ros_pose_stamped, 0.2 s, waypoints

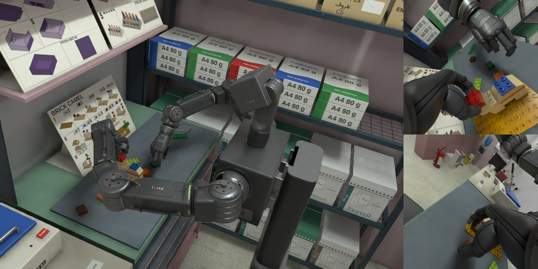R 421 -123 104, 0 0 -100, 0 100 0, 44, tips 13 11 104, 19 68 105, 6 68 105, -8 34 55, -18 33 50. L 556 -32 132, 0 0 -100, -4 100 0, 26, tips 12 -20 104, 20 -58 105, 5 -59 105, -9 -36 47, -18 -35 43. Base. Camera -49 920 1024, 24 -80 -56, -92 -38 14
right_pose: {position: {x: 0.4213, y: -0.1229, z: 0.1039}, orientation: {x: -0.002, y: 1.000, z: 0.002, w: 0.001}}
right_gripper: {position: 0.0440}
right_thumb: {thumb_x: 0.0126, thumb_y: 0.0111, thumb_z: 0.1044}
right_index: {index_x: 0.0195, index_y: 0.0677, index_z: 0.1052}
right_middle: {middle_x: 0.0056, middle_y: 0.0678, middle_z: 0.1052}
right_ring: {ring_x: -0.0083, ring_y: 0.0339, ring_z: 0.0554}
right_little: {little_x: -0.0180, little_y: 0.0326, little_z: 0.0496}
left_pose: {position: {x: 0.5557, y: -0.0316, z: 0.1322}, orientation: {x: 0.022, y: -1.000, z: 0.002, w: 0.002}}
left_gripper: {position: 0.0262}
left_thumb: {thumb_x: 0.0122, thumb_y: -0.0196, thumb_z: 0.1044}
left_index: {index_x: 0.0198, index_y: -0.0581, index_z: 0.1051}
left_middle: {middle_x: 0.0054, middle_y: -0.0587, middle_z: 0.1047}
left_ring: {ring_x: -0.0089, ring_y: -0.0358, ring_z: 0.0469}
left_little: {little_x: -0.0181, little_y: -0.0352, little_z: 0.0431}
base: {forward: 0.0000, left: 0.0000, turn_left: 0.000}

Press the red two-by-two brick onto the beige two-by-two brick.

right_pose: {position: {x: 0.4213, y: -0.1229, z: 0.1039}, orientation: {x: 0.000, y: 1.000, z: 0.001, w: 0.001}}
right_gripper: {position: 0.0447}
right_thumb: {thumb_x: 0.0126, thumb_y: 0.0112, thumb_z: 0.1044}
right_index: {index_x: 0.0194, index_y: 0.0676, index_z: 0.1051}
right_middle: {middle_x: 0.0055, middle_y: 0.0677, middle_z: 0.1051}
right_ring: {ring_x: -0.0084, ring_y: 0.0340, ring_z: 0.0559}
right_little: {little_x: -0.0178, little_y: 0.0326, little_z: 0.0496}
left_pose: {position: {x: 0.5562, y: -0.0317, z: 0.1232}, orientation: {x: 0.020, y: -1.000, z: -0.001, w: 0.003}}
left_gripper: {position: 0.0120}
left_thumb: {thumb_x: 0.0154, thumb_y: -0.0462, thumb_z: 0.0951}
left_index: {index_x: 0.0183, index_y: -0.0445, index_z: 0.1017}
left_middle: {middle_x: 0.0049, middle_y: -0.0472, middle_z: 0.1007}
left_ring: {ring_x: -0.0086, ring_y: -0.0357, ring_z: 0.0468}
left_little: {little_x: -0.0177, little_y: -0.0352, little_z: 0.0434}
base: {forward: 0.0001, left: 0.0006, turn_left: 0.001}
